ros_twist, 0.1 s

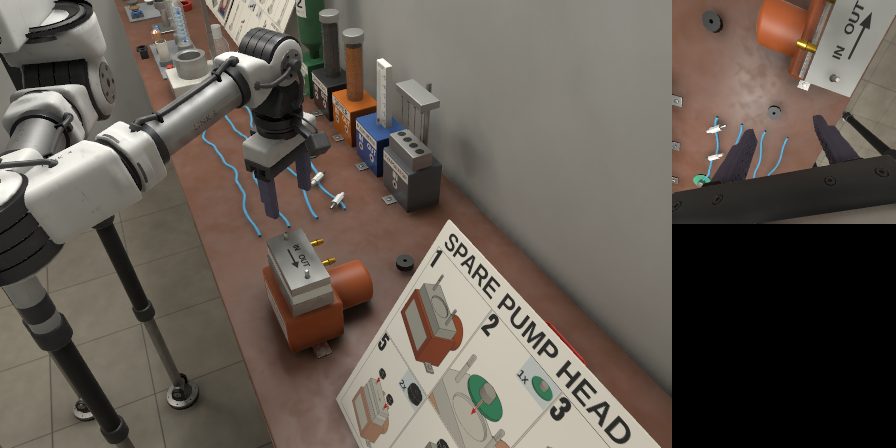R 547 -109 148, -1 0 -100, -62 -78 0, 70. Base. Camera 601 -773 662, 2 75 -66, 100 -7 -5

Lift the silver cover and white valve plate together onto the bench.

twist: {linear: {x: 0.014, y: -0.200, z: 0.076}, angular: {x: 0.05, y: 0.02, z: -1.08}}
gripper: {position: 0.070}
cmd_vel: {linear: {x: 0.000, y: 0.000}, angular: {z: 0.00}}
